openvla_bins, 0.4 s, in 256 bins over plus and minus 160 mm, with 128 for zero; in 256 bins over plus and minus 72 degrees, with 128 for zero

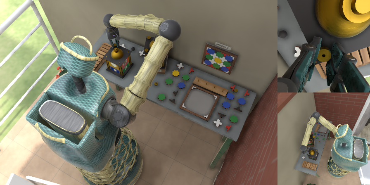R -169 -343 1932, 6 49 87, -94 32 -12, 21. Base. Camera 1678, -6 -49 -87

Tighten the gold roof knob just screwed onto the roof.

128 128 128 133 169 201 37 128 128 128
